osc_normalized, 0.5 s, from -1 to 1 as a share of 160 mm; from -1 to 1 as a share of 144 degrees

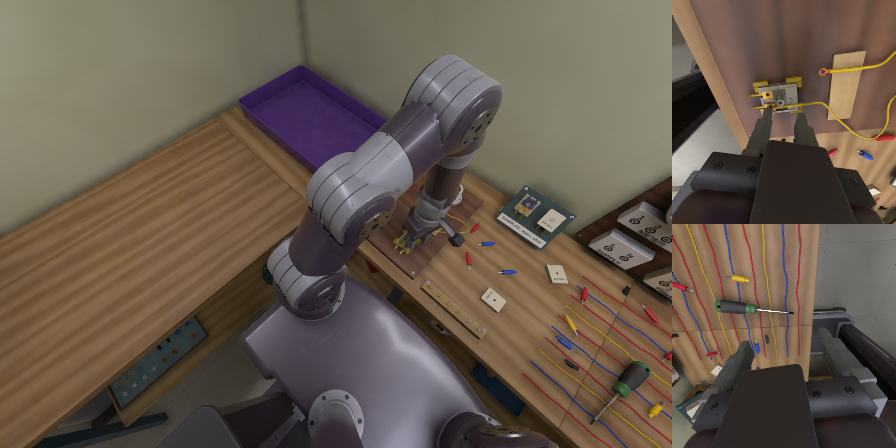R 347 -429 171, 1 0 -100, -99 -13 -1, 94. L 380 124 38, -1 -6 -100, 95 -31 1, 34. Base. Camera -13 45 739, 34 34 -88, 71 -70 0

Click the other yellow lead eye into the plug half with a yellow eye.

[0.000, 0.000, 0.000, 0.000, 0.000, 0.000, -1.00, 0.028, 0.043, 0.015, 0.006, -0.010, -0.232, 0.29, 0.000, 0.000, 0.000]
